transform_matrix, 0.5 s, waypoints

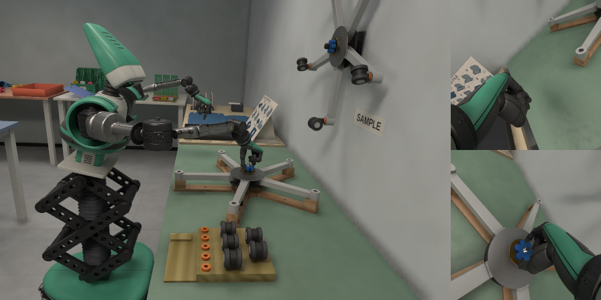R 670 -117 112, 0 0 -100, 79 62 0, 25, tips 13 20 124, 16 75 125, 6 44 73, -10 40 65, -22 40 58. L 481 398 206, 0 -1 -100, -99 10 0, 0, tips 21 -44 80, 18 -48 125, 6 -44 74, -10 -40 66, -22 -39 60. Base. Camera 451 -1355 590, 9 95 -31, 100 -7 6
right matrix: -0.615 0.788 0.000 0.670 0.788 0.615 -0.005 -0.117 -0.004 -0.003 -1.000 0.112; gripper: 0.025; thumb: 0.013 0.020 0.124; index: 0.016 0.075 0.125; middle: 0.006 0.044 0.073; ring: -0.010 0.040 0.065; little: -0.022 0.040 0.058
left matrix: -0.100 -0.995 -0.002 0.481 -0.995 0.100 -0.005 0.398 0.005 0.001 -1.000 0.206; gripper: 0.000; thumb: 0.021 -0.044 0.080; index: 0.018 -0.048 0.125; middle: 0.006 -0.044 0.074; ring: -0.010 -0.040 0.066; little: -0.022 -0.039 0.060
base: 0.000 0.000 0.000

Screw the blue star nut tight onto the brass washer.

right matrix: 0.015 1.000 0.000 0.670 1.000 -0.015 -0.003 -0.117 -0.003 0.000 -1.000 0.111; gripper: 0.009; thumb: 0.018 0.036 0.121; index: 0.016 0.060 0.122; middle: 0.006 0.044 0.067; ring: -0.010 0.041 0.060; little: -0.021 0.041 0.054
left thumb: 0.021 -0.045 0.080; middle: 0.007 -0.044 0.074; ring: -0.010 -0.040 0.067; little: -0.022 -0.038 0.060
